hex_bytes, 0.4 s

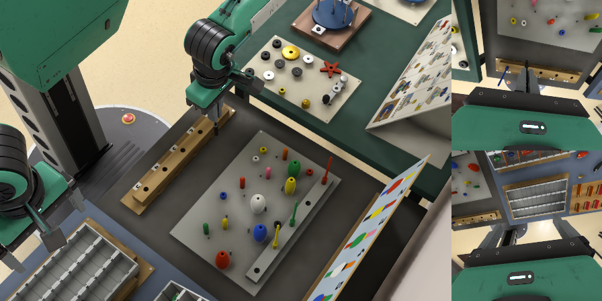R -273 733 311, 0 100 0, -61 0 -79, 110. L -36 906 651, 1 100 0, -61 0 -79, 4. Base. Camera 1797, -1 85 53, 100 2 0

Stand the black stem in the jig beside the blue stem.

7FC7FF7FE8008008000006287F781B800800800FF3800800800
